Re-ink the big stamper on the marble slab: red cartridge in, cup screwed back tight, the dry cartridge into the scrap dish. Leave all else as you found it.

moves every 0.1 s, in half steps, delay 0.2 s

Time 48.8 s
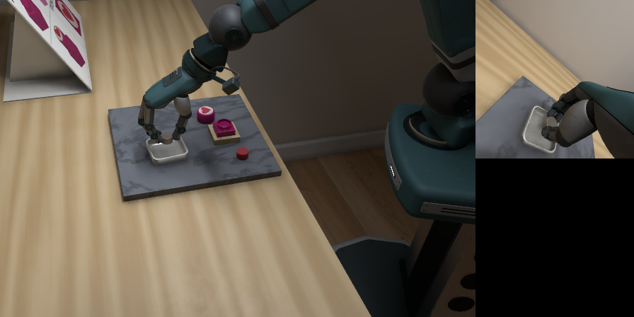C540 R472644435500600500401500484017t515531624i521563625m505564625e576550456

R500524500
R500520500
hold
hold
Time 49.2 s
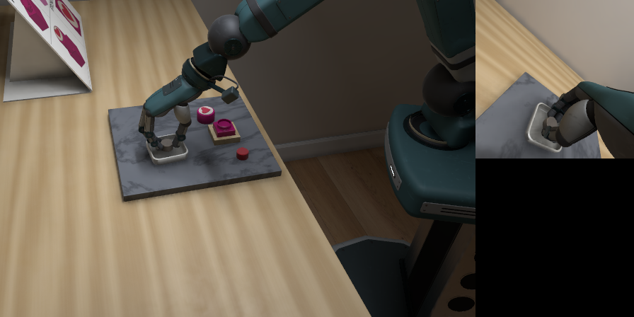C540 R472649435500600500401500484017t515531624i521563625m505564625e574551456

R500500500
hold
Rt501506498i500496499m500498499
Rt500502500i500499500m500499500
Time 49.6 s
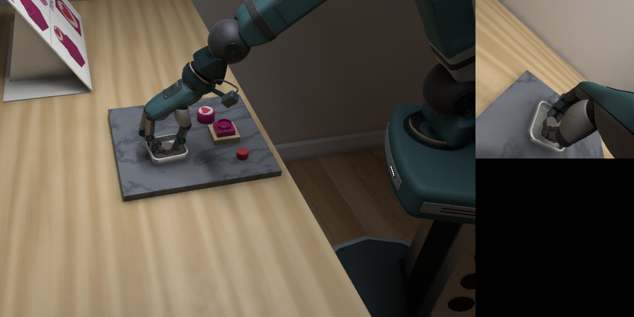C540 R472650435500600500401500484017t515531624i521563625m505564625e574551456

Rt500499500i500501500m500501500
Rt500497500i500503500m500503500
R500496500t500497500i500503500m500503500
R500484500
